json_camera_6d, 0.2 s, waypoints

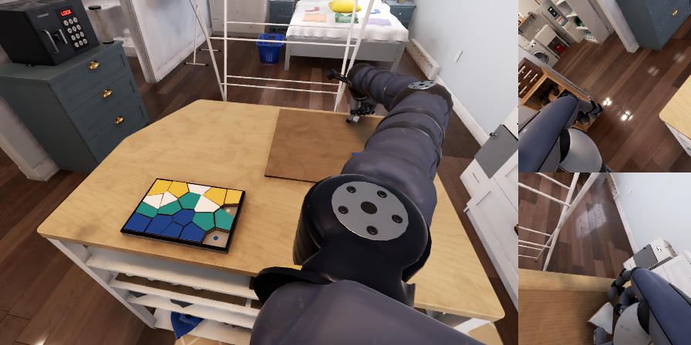R 352 -198 897, 0 72 70, 68 -51 52, 28, tips 16 17 107, 16 76 108, 6 44 74, -10 40 66, -21 39 59. L -486 53 324, -1 72 70, 88 34 -34, 96, tips 15 12 123, 21 -106 124, 4 -106 125, -13 -107 122, -28 -104 102. Base. Head -61 44. Camera 496, 0 -72 -70
{"right": {"position": [0.352, -0.198, 0.897], "rotation": [-0.730, -0.475, 0.491, 0.683, -0.510, 0.523], "gripper": 0.028, "thumb": [0.016, 0.017, 0.107], "index": [0.016, 0.076, 0.108], "middle": [0.006, 0.044, 0.074], "ring": [-0.010, 0.040, 0.066], "little": [-0.021, 0.039, 0.059]}, "left": {"position": [-0.486, 0.053, 0.324], "rotation": [0.479, -0.610, 0.631, 0.878, 0.338, -0.340], "gripper": 0.096, "thumb": [0.015, 0.012, 0.123], "index": [0.021, -0.106, 0.124], "middle": [0.004, -0.106, 0.125], "ring": [-0.013, -0.107, 0.122], "little": [-0.028, -0.104, 0.102]}, "base": [0.000, 0.000, 0.000], "head": [-1.067, 0.772]}

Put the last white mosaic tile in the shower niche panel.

{"right": {"position": [0.351, -0.197, 0.898], "rotation": [-0.730, -0.474, 0.491, 0.683, -0.510, 0.522], "gripper": 0.028, "thumb": [0.016, 0.017, 0.107], "index": [0.016, 0.076, 0.108], "middle": [0.006, 0.044, 0.074], "ring": [-0.010, 0.040, 0.065], "little": [-0.021, 0.039, 0.060]}, "left": {"position": [-0.487, 0.053, 0.325], "rotation": [0.479, -0.609, 0.631, 0.878, 0.337, -0.341], "gripper": 0.096, "thumb": [0.015, 0.012, 0.123], "index": [0.021, -0.106, 0.124], "middle": [0.004, -0.106, 0.125], "ring": [-0.013, -0.107, 0.122], "little": [-0.028, -0.104, 0.102]}, "base": [0.000, 0.000, 0.001], "head": [-1.065, 0.772]}
